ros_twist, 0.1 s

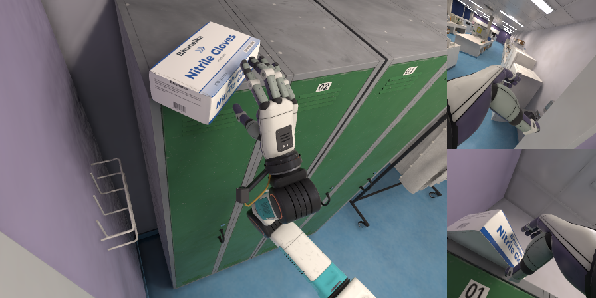R 479 -352 1837, 79 -61 3, -2 2 100, 88, tips 15 -4 122, 21 98 121, 4 99 123, -13 99 120, -28 97 101. L 395 252 1797, 82 -46 -33, -53 -84 -14, 93, tips 15 10 122, 21 -103 119, 4 -105 123, -13 -106 119, -28 -102 98. Camera 395 29 2143, 16 -61 -78, -91 -39 12

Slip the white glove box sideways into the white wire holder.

right_twist: {linear: {x: 0.089, y: -0.042, z: -0.010}, angular: {x: 0.00, y: 0.00, z: 0.00}}
right_gripper: {position: 0.088}
right_thumb: {thumb_x: 0.000, thumb_y: 0.000, thumb_z: 0.000}
right_index: {index_x: 0.000, index_y: 0.000, index_z: 0.000}
right_middle: {middle_x: 0.000, middle_y: 0.000, middle_z: 0.000}
right_ring: {ring_x: 0.000, ring_y: 0.000, ring_z: 0.000}
right_little: {little_x: 0.000, little_y: 0.000, little_z: 0.000}
left_twist: {linear: {x: 0.000, y: 0.000, z: 0.000}, angular: {x: 0.00, y: 0.00, z: 0.00}}
left_gripper: {position: 0.093}
left_thumb: {thumb_x: 0.000, thumb_y: 0.000, thumb_z: 0.000}
left_index: {index_x: 0.000, index_y: 0.000, index_z: 0.000}
left_middle: {middle_x: 0.000, middle_y: 0.000, middle_z: 0.000}
left_ring: {ring_x: 0.000, ring_y: 0.000, ring_z: 0.000}
left_little: {little_x: 0.000, little_y: 0.000, little_z: 0.000}
